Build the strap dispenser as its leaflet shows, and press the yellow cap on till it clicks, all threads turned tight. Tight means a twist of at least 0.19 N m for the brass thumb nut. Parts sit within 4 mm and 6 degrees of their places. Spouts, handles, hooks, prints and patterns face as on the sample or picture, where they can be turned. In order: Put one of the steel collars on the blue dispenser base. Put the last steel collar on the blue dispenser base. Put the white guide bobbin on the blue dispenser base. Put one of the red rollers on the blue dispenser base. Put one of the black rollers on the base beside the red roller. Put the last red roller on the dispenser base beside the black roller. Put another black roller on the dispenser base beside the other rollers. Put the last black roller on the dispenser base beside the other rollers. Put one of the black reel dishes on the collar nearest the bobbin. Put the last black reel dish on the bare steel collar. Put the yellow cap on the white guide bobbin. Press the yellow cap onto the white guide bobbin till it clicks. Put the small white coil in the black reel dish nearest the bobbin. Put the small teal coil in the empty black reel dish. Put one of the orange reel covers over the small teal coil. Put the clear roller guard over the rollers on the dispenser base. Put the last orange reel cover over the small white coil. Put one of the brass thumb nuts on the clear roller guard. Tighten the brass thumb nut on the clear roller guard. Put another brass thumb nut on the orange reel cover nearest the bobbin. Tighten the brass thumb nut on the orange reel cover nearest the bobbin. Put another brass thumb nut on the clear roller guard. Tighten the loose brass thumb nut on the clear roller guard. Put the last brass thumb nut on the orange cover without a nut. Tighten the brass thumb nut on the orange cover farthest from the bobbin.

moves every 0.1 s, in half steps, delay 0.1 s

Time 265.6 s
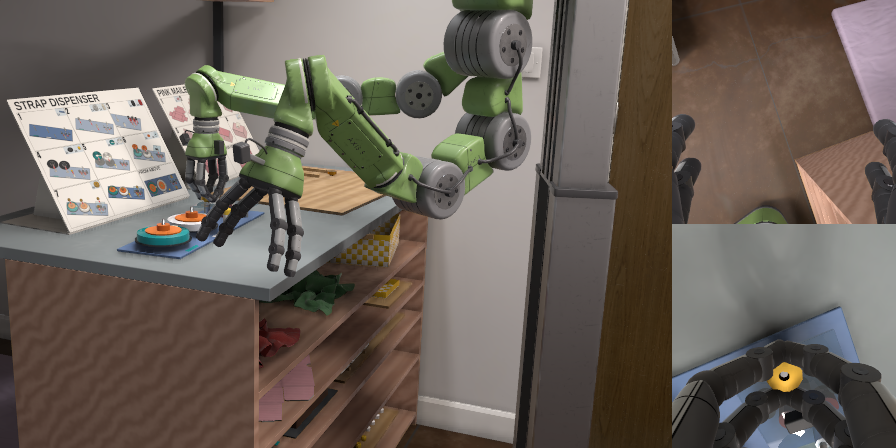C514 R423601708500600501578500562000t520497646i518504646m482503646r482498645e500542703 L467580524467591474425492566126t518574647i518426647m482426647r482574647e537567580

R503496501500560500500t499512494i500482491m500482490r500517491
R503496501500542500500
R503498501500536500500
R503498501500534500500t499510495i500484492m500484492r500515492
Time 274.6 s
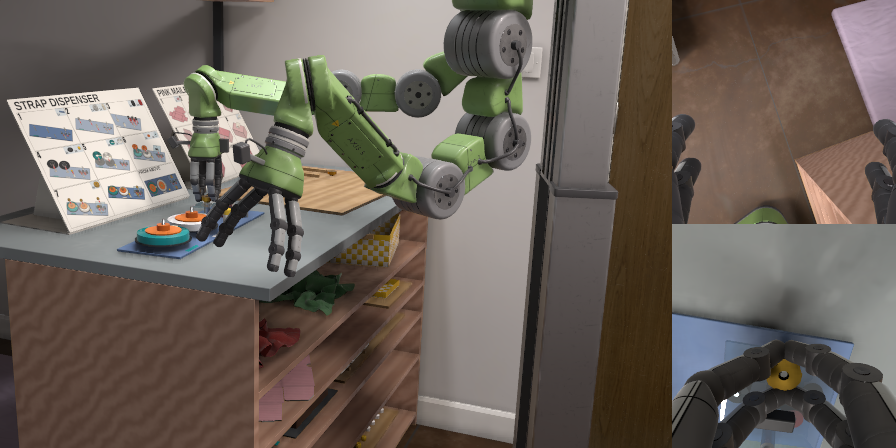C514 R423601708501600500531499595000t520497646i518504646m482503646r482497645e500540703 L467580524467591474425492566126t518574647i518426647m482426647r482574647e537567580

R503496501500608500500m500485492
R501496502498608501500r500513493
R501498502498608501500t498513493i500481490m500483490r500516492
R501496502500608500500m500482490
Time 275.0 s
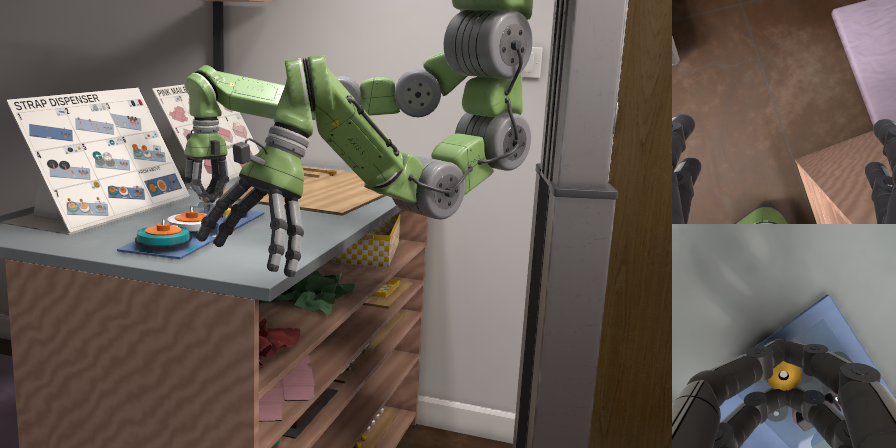C514 R423601708500600500591500543000t520497646i518504646m482503646r482497645e500543703 L467580524467591474425492566126t518574647i518426647m482426647r482574647e537567580

R501496502500608500500t499510495i500484492m500485493r500513494
R502498503500606500500t499510495i500485492m500486493r500512494
R504498502500606500500t499509495m500487493r500511494
R504498502500608500500t499513493i500480489m500481489r500516491
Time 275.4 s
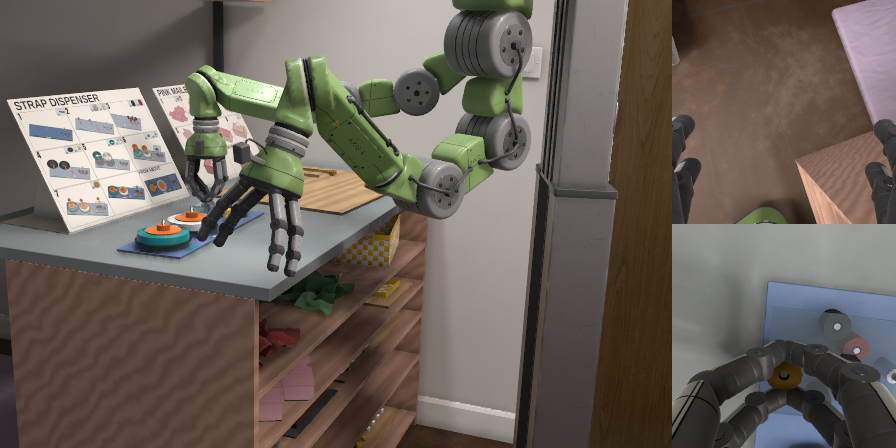C514 R423601708500600499593500463000t520497646i518504646m482503646r482498645e500545703 L467580524467591474425492566126t518574647i518426647m482426647r482574647e537567580

R504498502500608500500t499510495i500485492m500486493r500511494
R504498502500608500500t499513493i500481489m500482490r500516491
R504498502500608500500t499510495i500484492m500486493r500512494
R504498502500608500500t499513493i500481489m500482490r500516491
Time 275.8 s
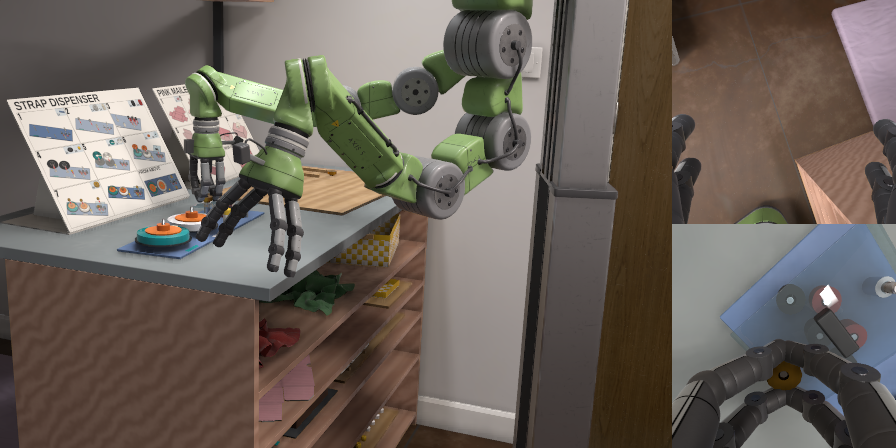C514 R423601708500600500537500407000t520497646i518504646m482503646r482498645e500548703 L467580524467591474425492566126t518574647i518426647m482426647r482574647e537567580

R504498502500590500500
R504498502500560500500
R504498502500540500500
R504498502500534500500
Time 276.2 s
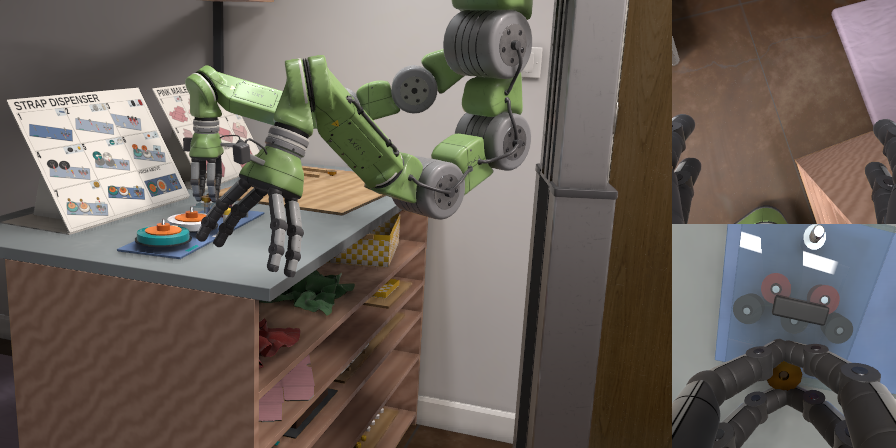C514 R423601708500600500486500401000t520497646i518504646m482504646r482498645e500549703 L467580524467591474425492566126t518574647i518426647m482426647r482574647e537567580

R504498502500536500500
R504498502500536500500
R504496502500526500500
hold
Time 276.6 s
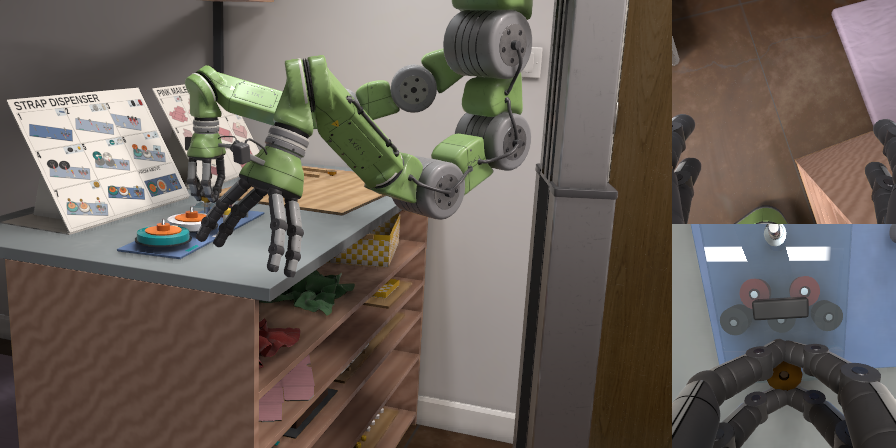C514 R423601708500600500462500407000t520497646i518504646m482504646r482498645e500549703 L467580524467591474425492566126t518574647i518426647m482426647r482574647e537567580

hold
R504498502498508501500
R504498502498546501500
R503498501500586500500
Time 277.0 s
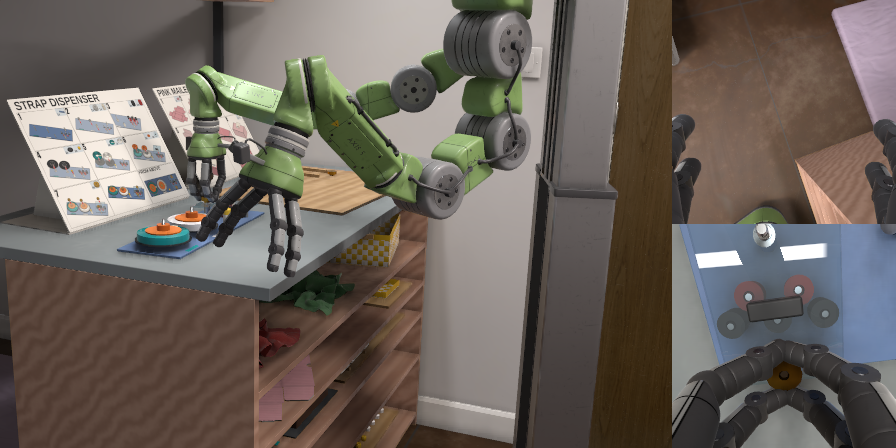C514 R423601708500600500448499414000t520497646i518504646m482504646r482498645e500549703 L467580524467591474425492566126t518574647i518426647m482426647r482574647e537567580

R503498501500606500500
R503498501500610500500r500515492
R504498502500610500500
R504498502500602500500i500481490
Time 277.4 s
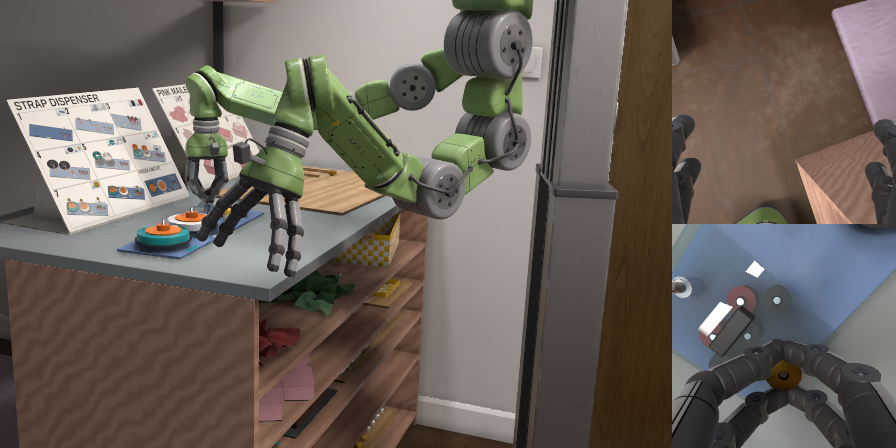C514 R423601708500600500402500479000t520495647i518504646m482506647r482499644e500550703 L467580524467591474425492566126t518574647i518426647m482426647r482574647e537567580

R504498502500564500500
R504498502500524500500
Rm500477488
hold
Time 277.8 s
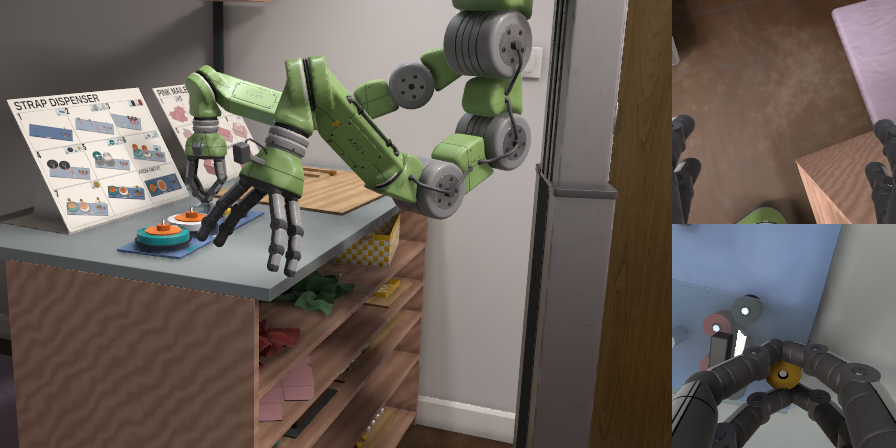C514 R423601708500600500400500507000t520494647i518504646m482509648r482500644e499549703 L467580524467591474425492566126t518574647i518426647m482426647r482574647e537567580

R504498500500500500500
R504498500500490500500t499509494i500488493m500483491r500506496
R503498501498484501500t499498498i500501498m500497497r500494501
R503498501498488501500t499490500i500511500m500506499r500485503
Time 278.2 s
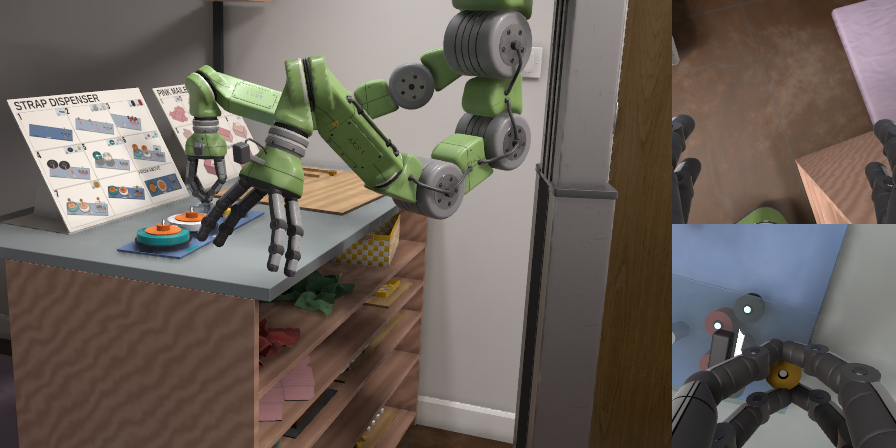C514 R423601708500600500400500500000t520493646i518505646m482507647r482499643e499550703 L466580524467591474425492566126t518574647i518426647m482426647r482574647e537567580

Ri500512501m500509500r500483504
Rt499493501i500513502m500510501r500481505
Rm500505500r500485503
Ri500502500r500496500
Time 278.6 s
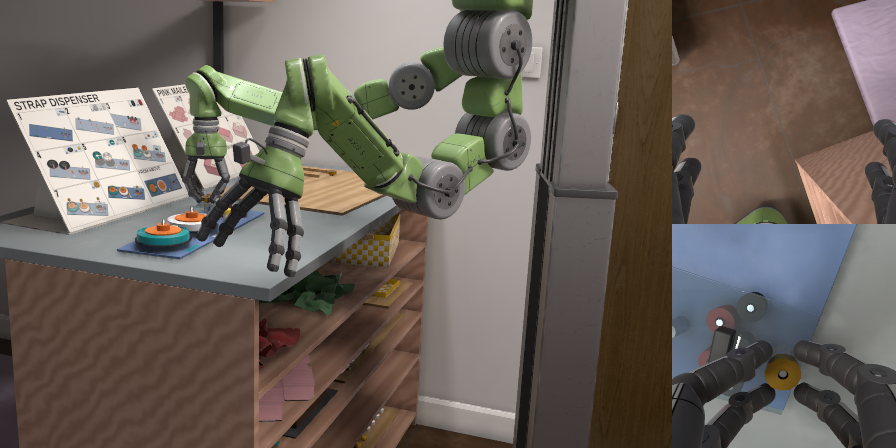C514 R423601708500600500400500498018t519484647i518517647m482517647r482481647e499550703 L467580524467591474425492566126t518574647i518426647m482426647r482574647e537567580

Ri500499500r500502500
Rr500504499
Rm500499500
hold
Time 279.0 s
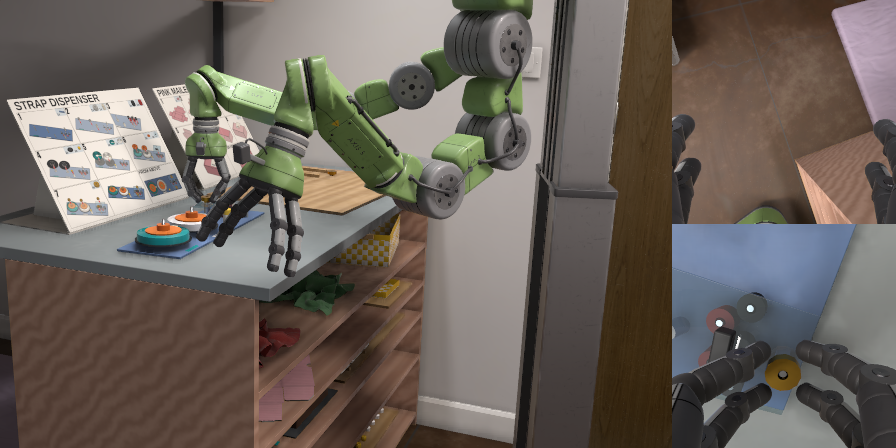C514 R423601708500600500400500498017t519483647i518517647m482517646r482483647e499550703 L467580524467591474425492566126t518574647i518426647m482426647r482574647e537567580

R506496501
R506496501500494500500t500498500i500502500m500502500r500498500
R504498502502460499500t500492500i500508500m500508500r500492500
R504498502500424500500i500508500m500509500
R503498501500408500500
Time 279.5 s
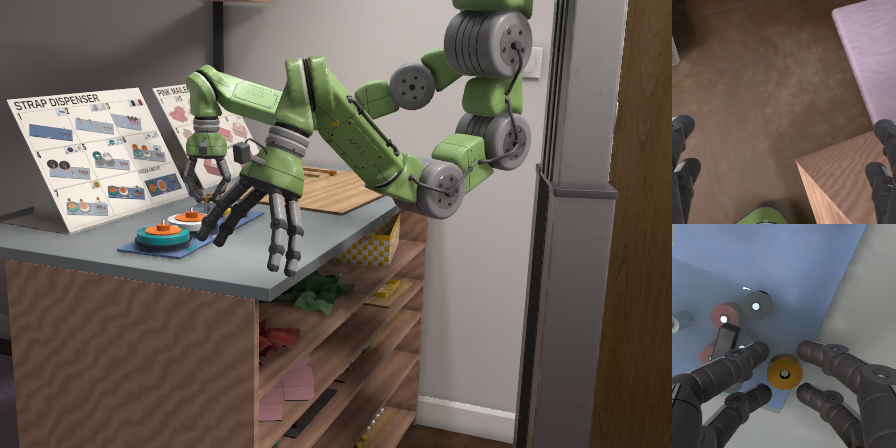C514 R423601708500600500403500477026t519478647i518521647m482520646r482479647e500549703 L467580524467591474425492566126t518574647i518426647m482426647r482574647e537567580

R502500503500410500500m500503500
R495498508500444500500
R491498515500482500500
R489496516
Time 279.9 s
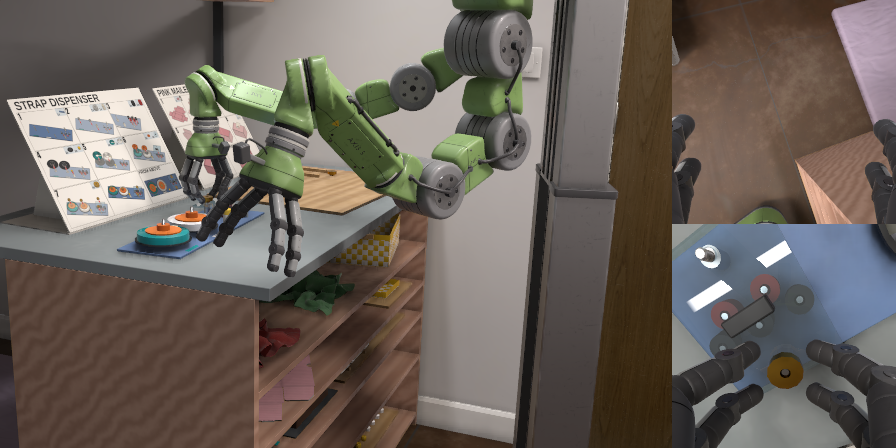C514 R422601709500600500427500432033t519475647i518525647m482525647r482475647e498547704 L467580524467591474425492566126t518574647i518426647m482426647r482574647e537567580

R490498514
hold
hold
hold
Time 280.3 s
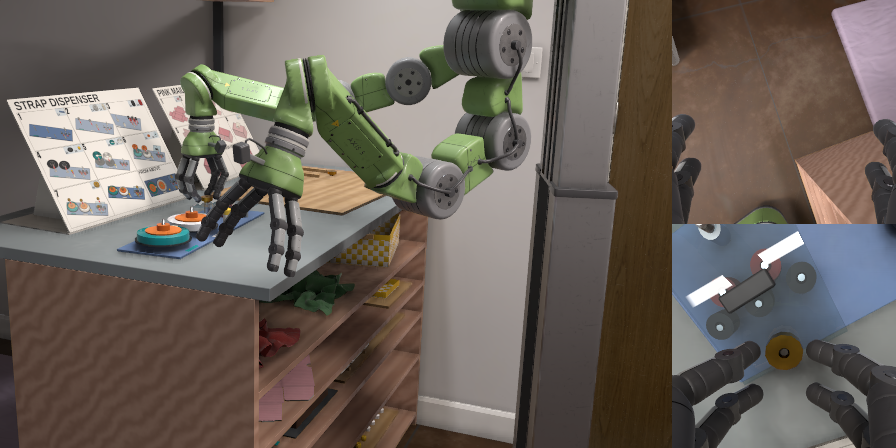C514 R420601711500600500427500432033t519475647i518525647m482525647r482475647e497544705 L467580524467591474425492566126t518574647i518426647m482426647r482574647e537567580

R503496501499498503500t500502500i500498500m500498500r500502500
Rt500505499i500494499m500495499r500505499
Rt500502500i500498500m500498500r500502500
hold
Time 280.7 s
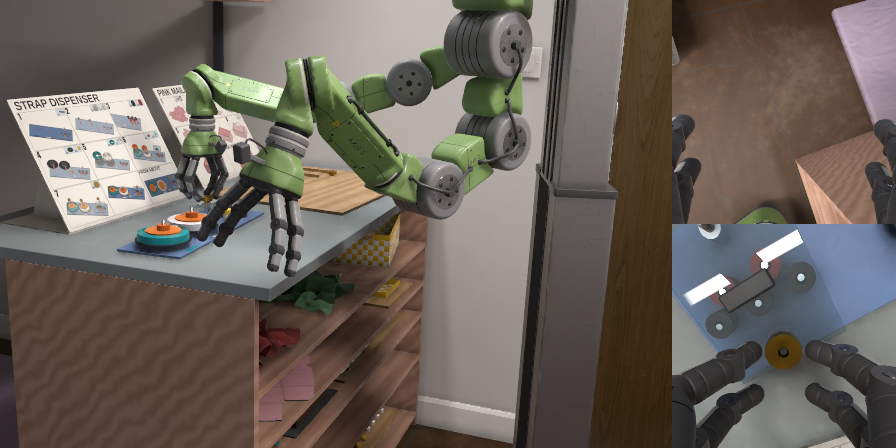C514 R420601711499600500427499431027t519479647i518521647m482522646r482478646e497545705 L467580524467591474425492566126t518574647i518426647m482426647r482574647e537567580

Rt500505500i500495500m500496500r500504500
Rm500496500
Rt500506500i500495500m500496500r500505500
Rt500500499i500500499m500496500r500504500
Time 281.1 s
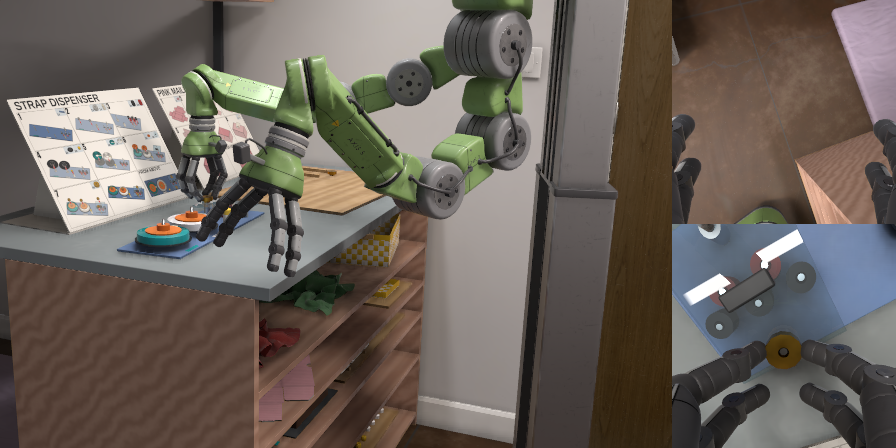C514 R420601711499600500427500431023t519481647i518520647m482519646r482482646e497545705 L467580524467591474425492566126t518574647i518426647m482426647r482574647e537567580

Rt500500499i500500499m500496500r500504500
Rm500496500r500504500
Rm500496500r500504500
R503498501m500496500r500504500
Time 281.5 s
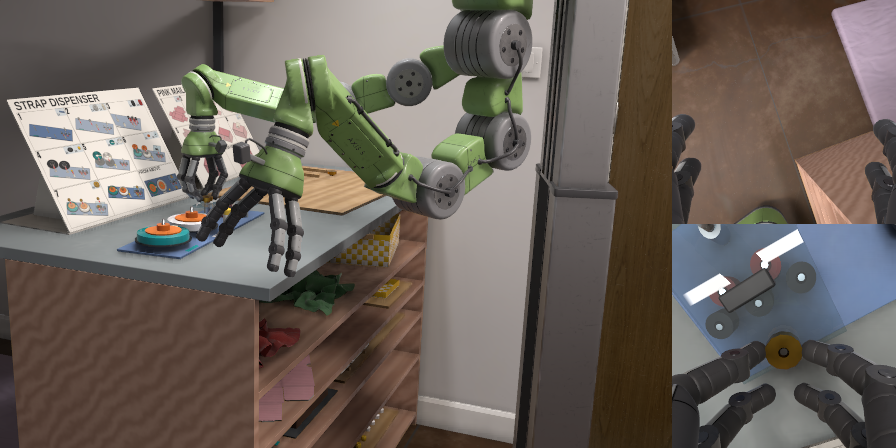C514 R420601711499600500427500431024t519480647i518520647m482514646r482486646e497545705 L467580524467591474425492566126t518574647i518426647m482426647r482574647e537567580

Rm500496500r500504500
Rm500496500r500504500
Rm500496500r500504500
Rm500496500r500505500
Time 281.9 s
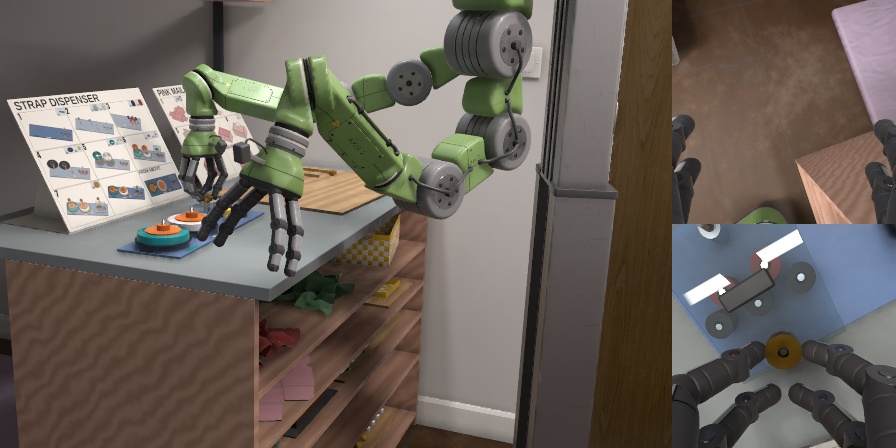C514 R420601711499600500427500431024t519480647i518520647m482510646r482491646e497545705 L467580524467591474425492566126t518574647i518426647m482426647r482574647e537567580

Rm500495500r500505500
Rm500498500r500502500
Rt500513495i500482493m500484491r500516491
Rt500525489i500466483m500469479r500531479
Rt500533482i500456472m500460468r500540467
Rr500539469
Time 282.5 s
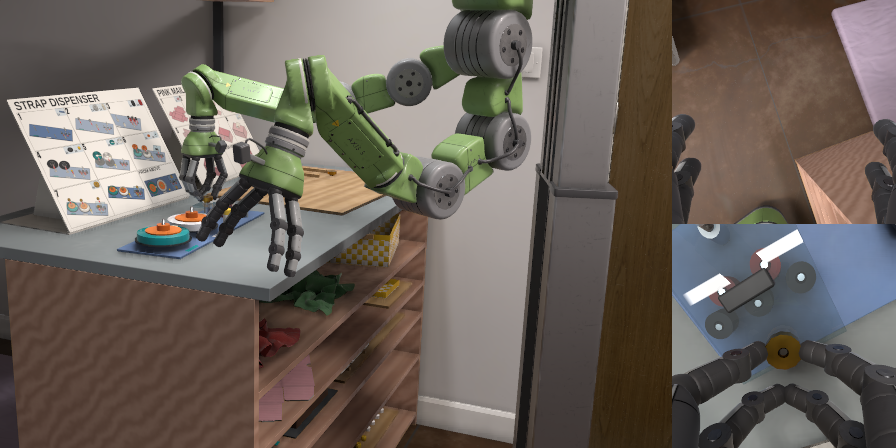C514 R420601711499600500427500431019t519483646i518518646m482505645r482496645e497545705 L467580524467591474425492566126t518574647i518426647m482426647r482574647e537567580

Rr500539469
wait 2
R504498502500514500500
R505498504500530500500
R508496505500534500500
R508496505498532501500
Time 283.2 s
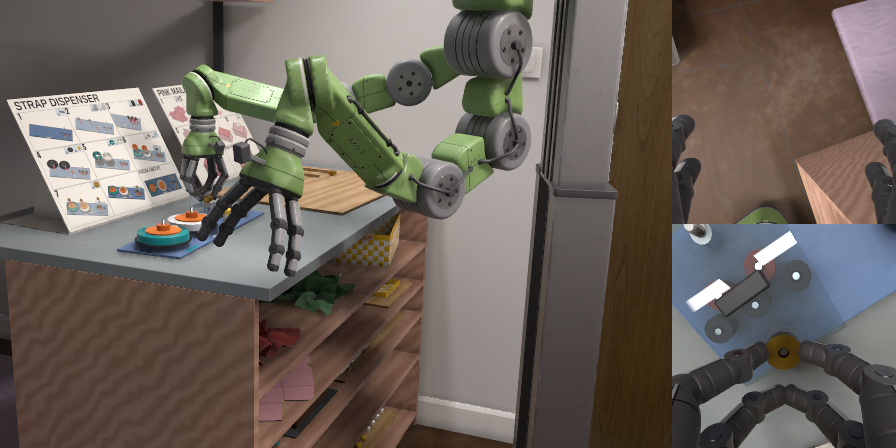C514 R420601712500600500419500442019t518483646i518518646m482505645r482496645e498546705 L467580524467591474425492566126t518574647i518426647m482426647r482574647e537567580

R505498504498522501500
hold
hold
hold
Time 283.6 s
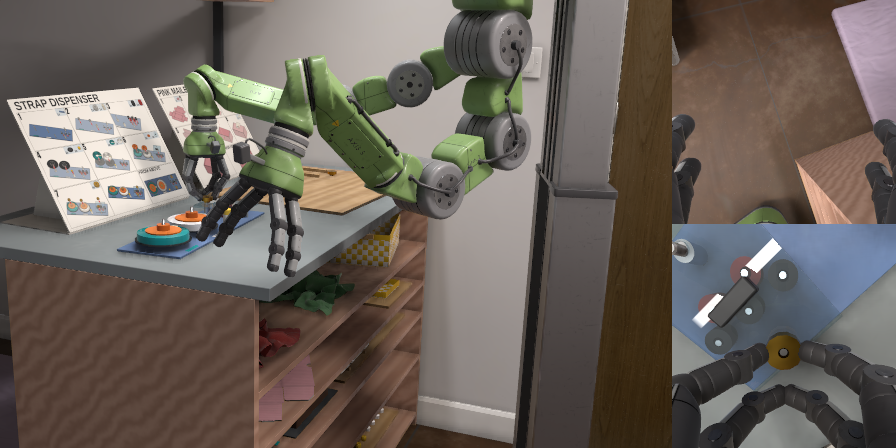C514 R421601712499600500412499452019t517483646i518518646m482505645r482496645e498547705 L467580524467591474425492566126t518574647i518426647m482426647r482574647e537567580

R504496502500518500500
R507496503500532500500
R507498503500524500500
hold
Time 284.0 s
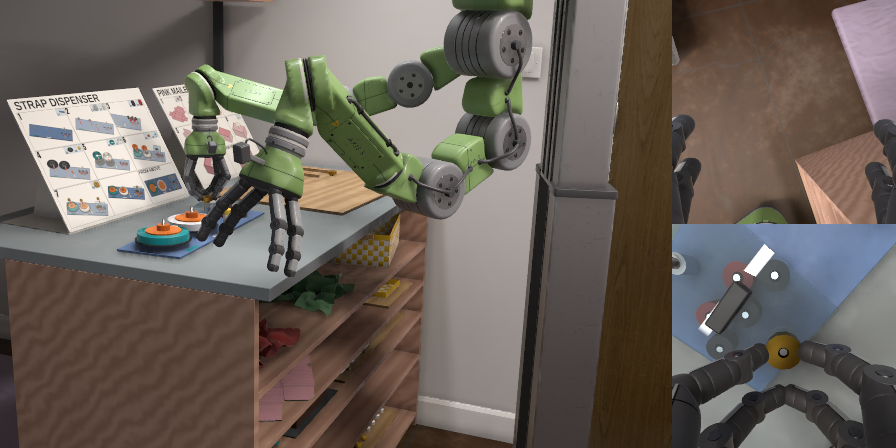C514 R421601712499600500407499464019t517483646i518518646m482505645r482496645e498547705 L467580524467591474425492566126t518574647i518426647m482426647r482574647e537567580

hold
R506498501500520500500
R507498503500534500500
R507498503500524500500i499457473
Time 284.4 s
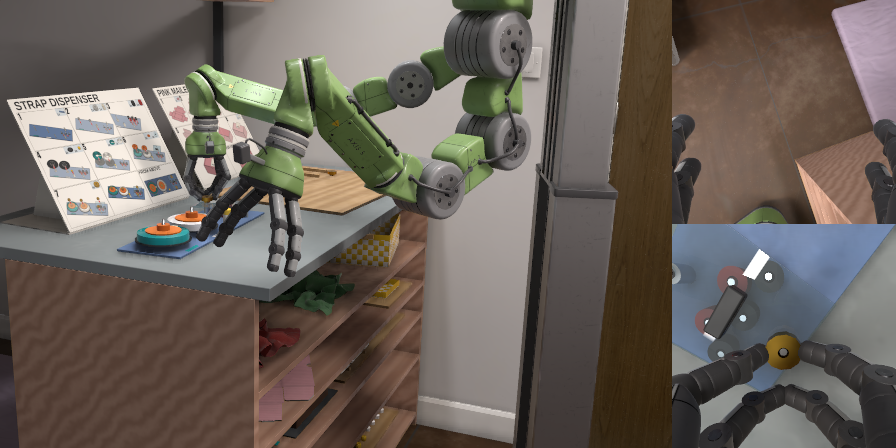C514 R422601712500600500403500476019t517483646i518518646m482505645r482496645e499548705 L467580524467591474425492566126t518574647i518426647m482426647r482574647e537567580

Ri499457473
Ri498457473
Ri498457473
Ri498457473
R501498502498492501500i498457473
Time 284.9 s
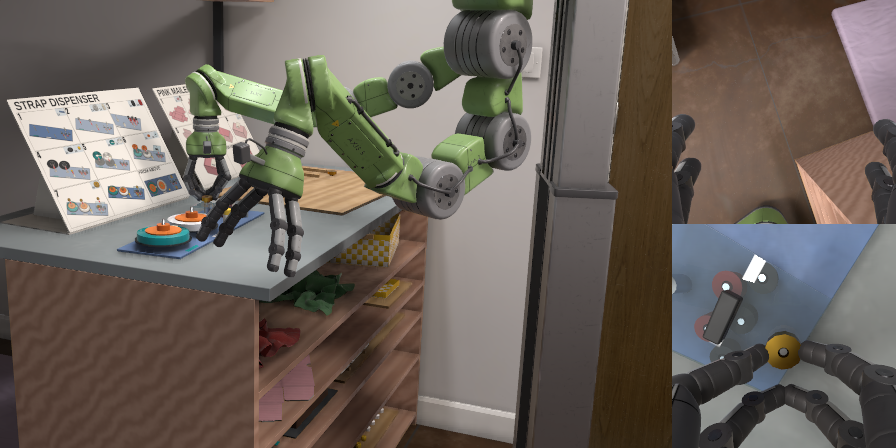C514 R422601713500600500402500478019t517483646i518518646m482505645r482496645e499548705 L467580524467591474425492566126t518574647i518426647m482426647r482574647e537567580

R500498500498484501500t502525488i498466482m500469479r500531479
R500496500500488500500t501509497i499487496m500488495r500512495
Rt500499500i500500501m500501500r500499500
R503498501t499499500i500501500
